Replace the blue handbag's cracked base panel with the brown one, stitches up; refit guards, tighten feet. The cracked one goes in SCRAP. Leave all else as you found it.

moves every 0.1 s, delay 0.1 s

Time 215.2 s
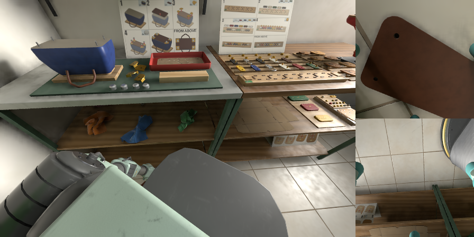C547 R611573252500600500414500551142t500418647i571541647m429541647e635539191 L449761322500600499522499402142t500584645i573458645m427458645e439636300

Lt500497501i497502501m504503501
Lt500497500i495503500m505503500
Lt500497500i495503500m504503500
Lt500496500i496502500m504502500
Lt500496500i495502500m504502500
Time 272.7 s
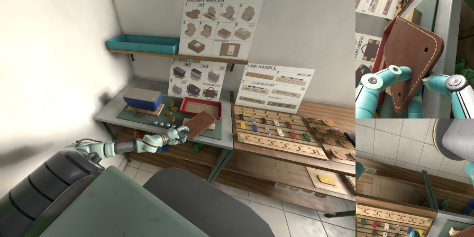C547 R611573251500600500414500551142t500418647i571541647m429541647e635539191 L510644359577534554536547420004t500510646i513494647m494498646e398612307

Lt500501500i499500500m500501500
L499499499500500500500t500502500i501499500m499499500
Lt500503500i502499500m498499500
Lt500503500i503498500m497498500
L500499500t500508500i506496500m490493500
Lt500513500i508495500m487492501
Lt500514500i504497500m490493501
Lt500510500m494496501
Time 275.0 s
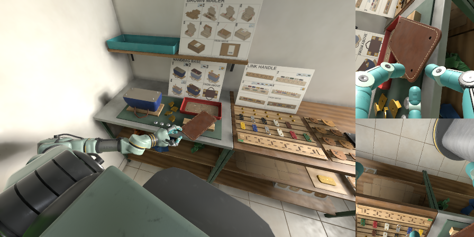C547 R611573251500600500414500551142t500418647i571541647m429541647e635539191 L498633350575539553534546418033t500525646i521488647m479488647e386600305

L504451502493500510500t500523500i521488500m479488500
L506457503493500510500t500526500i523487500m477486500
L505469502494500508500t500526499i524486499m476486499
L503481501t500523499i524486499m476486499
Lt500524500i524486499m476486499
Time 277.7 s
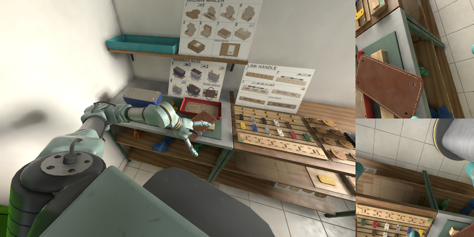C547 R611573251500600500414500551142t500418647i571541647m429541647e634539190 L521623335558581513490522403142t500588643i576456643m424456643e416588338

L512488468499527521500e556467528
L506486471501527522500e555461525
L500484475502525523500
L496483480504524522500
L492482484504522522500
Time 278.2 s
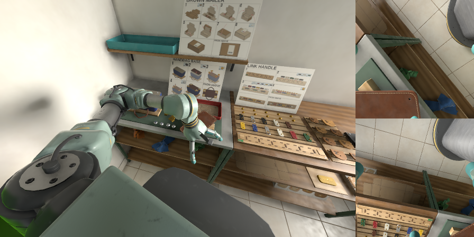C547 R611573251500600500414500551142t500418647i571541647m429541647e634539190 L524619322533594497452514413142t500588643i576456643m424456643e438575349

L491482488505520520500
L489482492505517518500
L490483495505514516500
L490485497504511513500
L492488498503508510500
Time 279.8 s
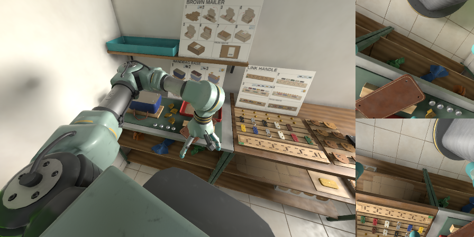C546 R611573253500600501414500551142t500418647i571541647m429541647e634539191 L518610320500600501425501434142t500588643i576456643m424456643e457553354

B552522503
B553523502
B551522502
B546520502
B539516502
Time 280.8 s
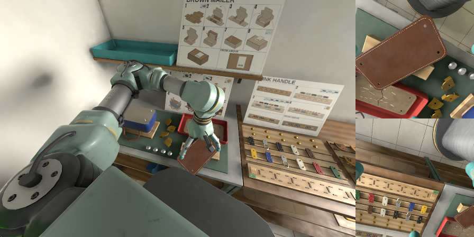C547 R610573250500600500414500551142t500418647i571541647m429541647e634539188 L518610317500600500425500434142t500588643i576456643m424456643e457552351

hold
L500501503
hold
hold
L498499499500500500500
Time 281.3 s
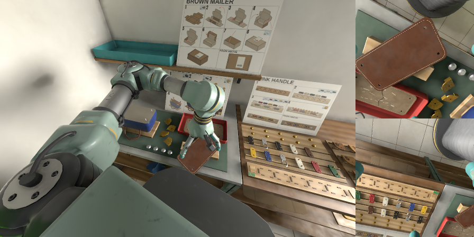C547 R611573251500600500414500551142t500418647i571541647m429541647e634539190 L518610319500600500425500434142t500588643i576456643m424456643e457553353

hold
L499498498
hold
L499499500
hold
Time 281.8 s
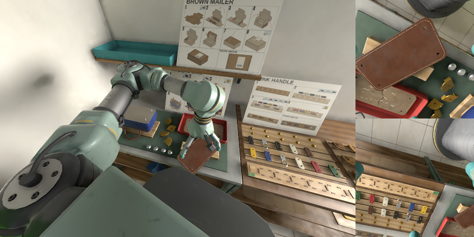C547 R611573251500600500414500551142t500418647i571541647m429541647e634539190 L518610318500600500425500434142t500588643i576456643m424456643e457553353

L499500500
L499510500
L499524500501500500500
L500543501502500499500
L500556503503500499500e498552496
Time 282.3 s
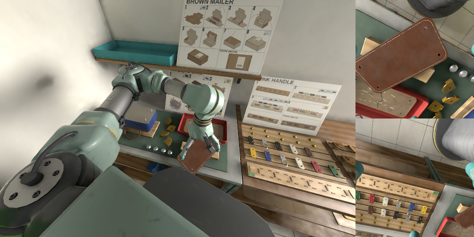C547 R611573251500600500414500551142t500418647i571541647m429541647e634539190 L518614319500600500425500434142t500588643i576456643m424456643e457555353

L500558503503500499500
L500552503503500499500
L499535501
L499519500
L499506499501500499500
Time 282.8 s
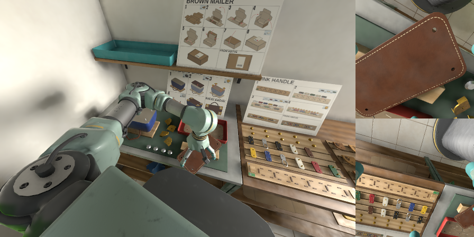C547 R611573251500600500414500551142t500418647i571541647m429541647e634539190 L519634320501600504425503434142t500588643i576456643m424456643e457573351

hold
hold
hold
L498503500
L498508500
L498512500
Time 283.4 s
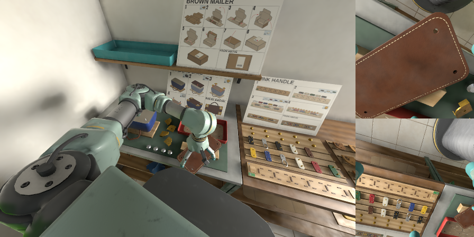C547 R611573251500600500414500551142t500418647i571541647m429541647e634539190 L519635320501600504425504434142t500588643i576456643m424456643e456574351

L499514500
L499514500
L499512499
L499509499
L499506499
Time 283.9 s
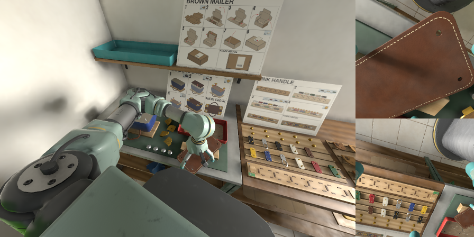C547 R611573251500600500414500551142t500418647i571541647m429541647e634539190 L519641320501600504425504434142t500588643i576456643m424456643e456579350

L501503501500501500500
L503500504500503500500
L504499505500504500500
L505499505500504500500
L505499505500504500500
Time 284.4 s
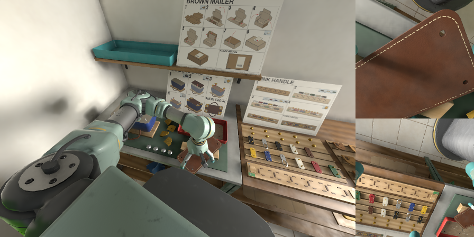C547 R611573251500600500414500551142t500418647i571541647m429541647e634539190 L520642321501600504424503435142t500588643i576456643m424456643e456580349

L505499505500503500500
L504498505500503500500
L504498504500503500500
L503498504500503500500
L503499503501503500500
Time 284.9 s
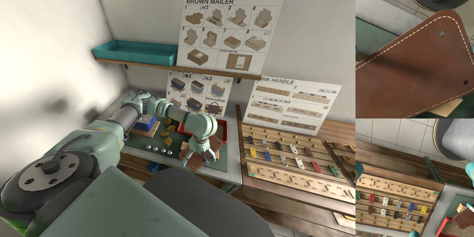C547 R611573251500600500414500551142t500418647i571541647m429541647e634539190 L522642323501600504421503439142t500588643i576456643m424456643e457580349

hold
hold
hold
hold
L497498499e497504499
L495498498500499499500
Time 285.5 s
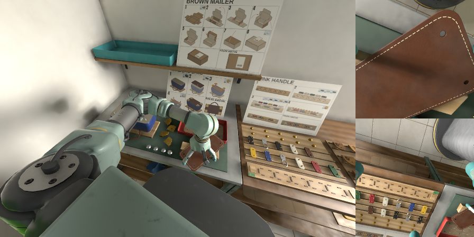C547 R611573251500600500414500551142t500418647i571541647m429541647e634539190 L523642324501600505419503441142t500588643i576456643m424456643e458580349

L492497496499498499500
L492498496500497500500
L493498497500498500500
L496498498
hold
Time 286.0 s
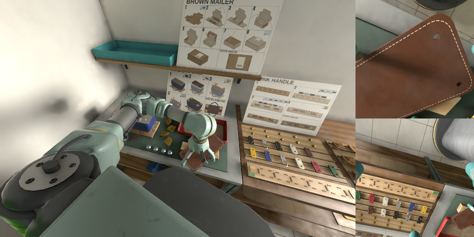C547 R611573251500600500414500551142t500418647i571541647m429541647e634539190 L521642323501600504421504439142t500588643i576456643m424456643e456581349

Lt500495503i498502502m502501502
Li497502502
Lt500495502i496502502m503502502
Lt500497501i496502502m505503502
hold
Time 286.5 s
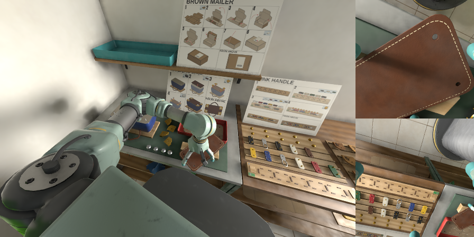C547 R611573251500600500414500551142t500418647i571541647m429541647e634539190 L521642322501600504421504439142t500582646i573458645m427457645e456580349

Lt500498500i496503501
Lt500498500i494503501m506504501
Lt500498500i495503500
Lt500496500i496502500m505503500
Lt500496500i501499500m500499500
Lt500498501i495502502m505502502
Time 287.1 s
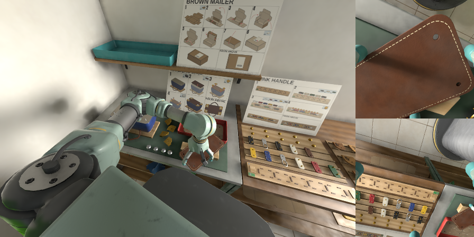C547 R611573251500600500414500551142t500418647i571541647m429541647e634539190 L521642322501600504421504439139t500578646i567461646m433462646e456580349

Lt500494503i488507504m512507504
Lt500490503i481511504m518511504
hold
Lt500490502i482508503m517508503
Lm518507503
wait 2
L499495500499500500500
L499490500498500500500
L499483500497500501500
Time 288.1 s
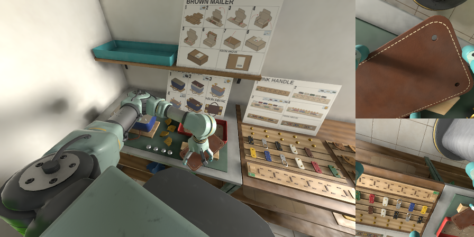C547 R611573251500600500414500551142t500418647i571541647m429541647e634539190 L521642322501600504421503439134t500576648i565463647m435463647e456580349

L499480500496500501500
L499483500i481507503m518507503
hold
hold
hold
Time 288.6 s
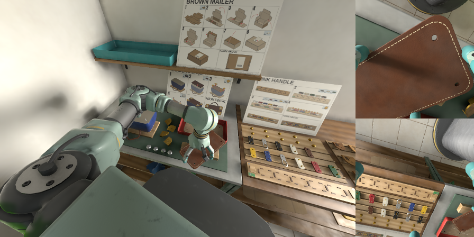C547 R611573251500600500414500551142t500418647i571541647m429541647e634539190 L521636322500600500421500439134t500576648i565463647m435463647e456576350

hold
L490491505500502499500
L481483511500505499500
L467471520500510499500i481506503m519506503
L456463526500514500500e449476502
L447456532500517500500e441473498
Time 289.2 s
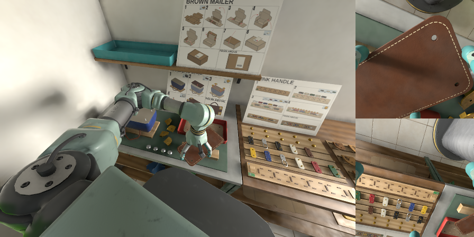C547 R610573251500600500414500551142t500418647i571541647m429541647e634539190 L516632325500600500418500442134t500575648i565463647m435463647e451573351

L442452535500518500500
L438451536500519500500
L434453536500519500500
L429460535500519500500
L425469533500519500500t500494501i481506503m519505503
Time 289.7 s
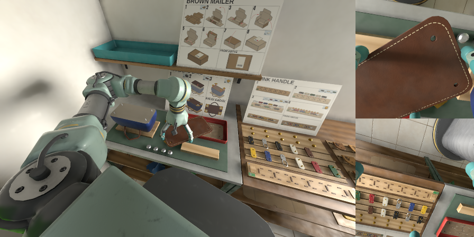C547 R611573251500600500414500551142t500418647i571541647m429541647e634539190 L495615339500600500407500464133t500573648i565463647m435463647e425561349

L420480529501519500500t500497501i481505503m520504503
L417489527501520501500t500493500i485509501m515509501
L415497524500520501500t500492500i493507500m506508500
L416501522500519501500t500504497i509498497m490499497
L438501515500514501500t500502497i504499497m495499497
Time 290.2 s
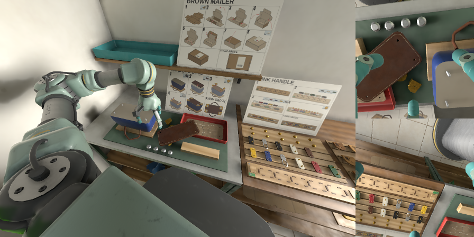C547 R611573251500600500414500551142t500418647i571541647m429541647e635539190 L464607351501600500401500489098t500563649i546472649m454472649e396557334

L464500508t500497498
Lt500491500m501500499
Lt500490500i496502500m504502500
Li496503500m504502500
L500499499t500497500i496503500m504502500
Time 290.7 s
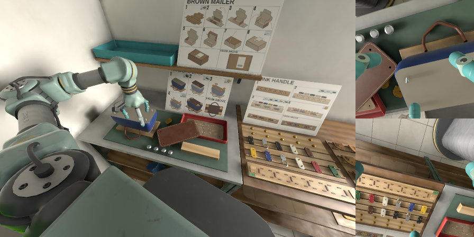C547 R611573251500600500414500551142t500418647i571541647m429541647e635539190 L449607356500600500400500502099t500558647i550471647m450471647e386556325

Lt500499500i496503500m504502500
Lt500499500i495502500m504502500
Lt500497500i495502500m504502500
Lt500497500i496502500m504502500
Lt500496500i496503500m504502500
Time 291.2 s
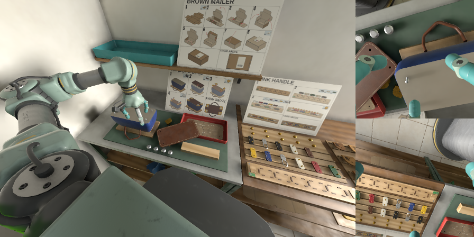C547 R611573251500600500414500551142t500418647i571541647m429541647e635539190 L449607356500600500400500502087t500554647i543475647m456474647e386556325

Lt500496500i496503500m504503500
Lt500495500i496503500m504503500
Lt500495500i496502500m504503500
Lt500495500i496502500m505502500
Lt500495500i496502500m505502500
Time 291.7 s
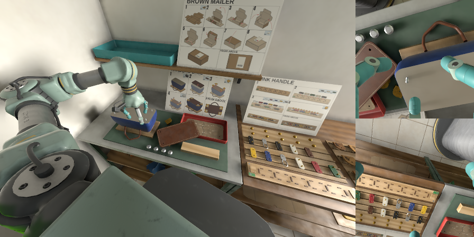C547 R611573251500600500414500551142t500418647i571541647m429541647e635539190 L449607356500600500400500502072t500547647i537479647m462478647e386556325

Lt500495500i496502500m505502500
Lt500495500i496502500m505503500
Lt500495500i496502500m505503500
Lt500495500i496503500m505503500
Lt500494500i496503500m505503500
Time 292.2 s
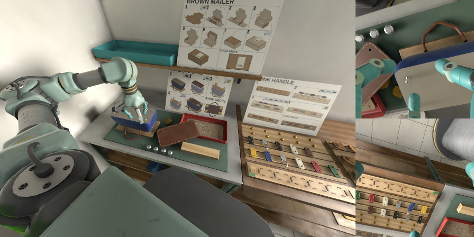C547 R611573251500600500414500551142t500418647i571541647m429541647e635539190 L449607356500600500400500502057t500539647i531482647m469482647e386556325

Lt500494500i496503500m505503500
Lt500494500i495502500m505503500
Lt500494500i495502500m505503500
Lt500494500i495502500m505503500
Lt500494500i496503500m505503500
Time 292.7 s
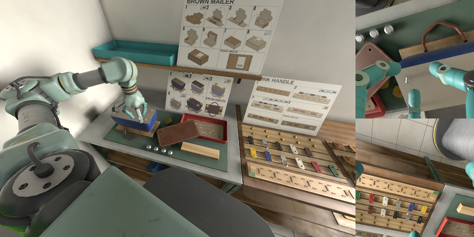C547 R611573251500600500414500551142t500418647i571541647m429541647e635539190 L449607356500600500400500502042t500530647i525485647m476486647e386556325

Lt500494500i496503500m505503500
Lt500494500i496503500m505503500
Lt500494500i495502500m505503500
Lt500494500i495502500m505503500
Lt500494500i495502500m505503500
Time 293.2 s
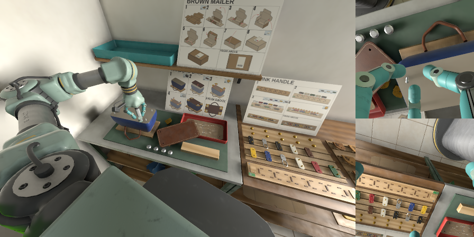C547 R611573251500600500414500551142t500418647i571541647m429541647e635539190 L449607356500600500400500502024t500520647i518489647m484490647e386556325

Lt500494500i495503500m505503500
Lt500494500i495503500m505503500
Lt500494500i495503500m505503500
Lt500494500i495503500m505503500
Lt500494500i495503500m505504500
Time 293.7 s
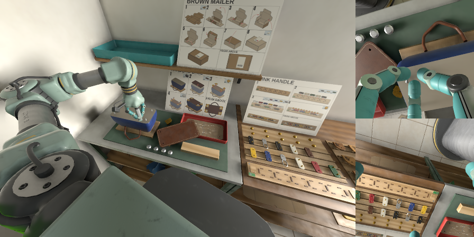C547 R611573251500600500414500551142t500418647i571541647m429541647e635539190 L449607356500600500400500502009t500511647i512493647m490494647e386556325

Lt500498500i499501500m501501500
L509499498500498500500t500512499i508496499m490495499
L521498497500496500500t500520499i516491499m483490498
L538498496500492500500t500526500i521488500m477487500
L551498495500489500500t500527500i524486500m475486500
